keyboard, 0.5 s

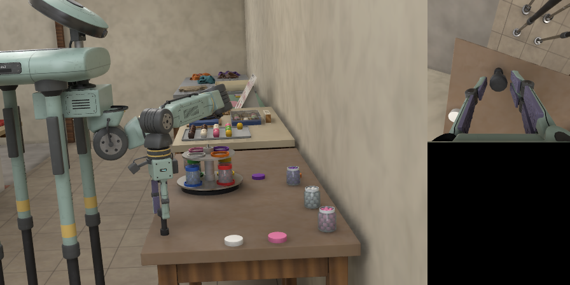R -163 466 1413, 0 100 0, -30 0 95, 47. Base. Camera 539, -1 20 98, 100 5 0

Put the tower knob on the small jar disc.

> r1 x46
